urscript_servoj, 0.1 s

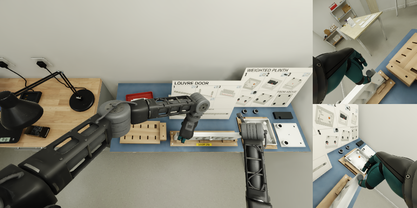R joints 1 23 -6 99 -12 -88 73, 483 -415 991, -1 0 -100, 41 -91 0, 29, tips 17 24 124, 21 68 125, 3 68 125, -10 40 66. L joints 57 -6 -87 52 90 -95 -123, 392 -79 992, 1 1 -100, 100 -4 1, 35, tips 15 -22 125, 22 -74 125, 4 -70 125, -10 -40 66. Torso joints 593. Base. Head 16 67. Camera 216 16 1733, 38 10 -92, 27 -96 0
servoj([0.0235, 0.4058, -0.1133, 1.7355, -0.2142, -1.5283, 1.2816]) # right
rq_move(177) # right
set_thumb([0.017, 0.024, 0.124]) # right
set_index([0.021, 0.068, 0.125]) # right
set_middle([0.003, 0.068, 0.125]) # right
set_ring([-0.010, 0.040, 0.066]) # right
servoj([0.9915, -0.1080, -1.5192, 0.9028, 1.5731, -1.6631, -2.1547]) # left
rq_move(163) # left
set_thumb([0.015, -0.022, 0.125]) # left
set_index([0.022, -0.074, 0.125]) # left
set_middle([0.004, -0.070, 0.125]) # left
set_ring([-0.010, -0.040, 0.066]) # left
set_torso([0.593])
set_base([0.000, 0.000, 0.0000])
set_head([0.2717, 1.1700])

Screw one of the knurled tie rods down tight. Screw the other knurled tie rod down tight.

servoj([-0.1061, 0.5997, -0.1036, 1.8249, 0.0689, -1.2048, 0.9393]) # right
rq_move(171) # right
set_thumb([0.016, 0.024, 0.125]) # right
set_index([0.023, 0.069, 0.125]) # right
set_middle([0.005, 0.070, 0.126]) # right
set_ring([-0.010, 0.040, 0.067]) # right
servoj([0.9360, 0.0698, -1.4417, 1.1130, 1.6161, -1.4251, -1.7130]) # left
rq_move(167) # left
set_thumb([0.015, -0.022, 0.124]) # left
set_index([0.023, -0.070, 0.125]) # left
set_middle([0.006, -0.070, 0.125]) # left
set_base([0.000, 0.000, 0.0001])
